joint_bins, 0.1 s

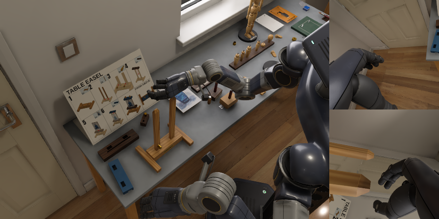R joints 36 35 -50 116 30 -51 -59, 572 -91 369, 93 -9 -37, 19 95 26, 30, tips 15 24 125, 23 69 125, 6 69 125, -10 40 66, -21 39 59. L joints 81 89 -48 106 85 -96 22, 421 364 428, 0 0 -100, -100 0 0, 96, tips 15 12 123, 21 -106 124, 4 -106 125, -13 -107 122, -28 -104 102. Torso joints 626. Base. Camera 363 648 1268, 13 -59 -80, -98 -21 0

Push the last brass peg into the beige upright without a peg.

134 133 131 117 154 125 122 80 128 128 128 128 128 128 128 128 128 128 128 128 128 128 128 128 128 128 128 128 128 128 255 128 128 128 128 128 128 128 128 128 128 128 128 128 128 128 128 128 128 128
